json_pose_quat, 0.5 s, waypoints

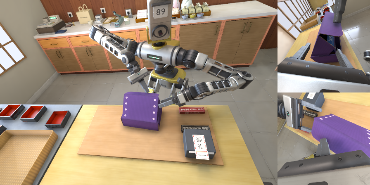R 358 87 174, 17 60 -78, 90 -41 -12, 0. L 377 192 137, 55 -76 -35, -77 -30 -57, 86. Base. Camera 825 436 700, -55 -49 -67, -56 82 -13
{"right": {"position": [0.358, 0.087, 0.174], "rotation": [0.225, -0.804, -0.493, -0.245], "gripper": 0.000}, "left": {"position": [0.377, 0.192, 0.137], "rotation": [0.082, 0.572, -0.588, 0.566], "gripper": 0.086}, "base": [0.000, 0.000, 0.000]}

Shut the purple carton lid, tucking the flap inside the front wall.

{"left": {"position": [0.379, 0.200, 0.138], "rotation": [0.105, 0.596, -0.577, 0.549]}}
